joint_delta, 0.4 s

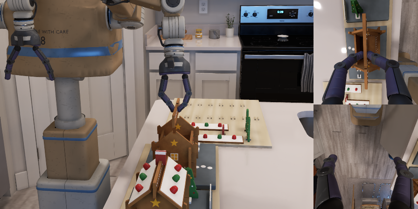R joints 127 -13 -105 79 -73 39 93, 347 7 290, 0 0 -100, 0 100 0, 126, tips 0 -74 146, 0 74 147. L joints 114 -7 106 105 70 1 -98, 414 480 218, 31 5 -95, 1 -100 -6, 2, tips 0 9 146, 0 -10 146. Torso joints 651. Base. Camera 1588 587 604, -94 -13 -30, -13 99 -2

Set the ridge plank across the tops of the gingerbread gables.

L513530536492482506492498t500492497i500512495 B500500500
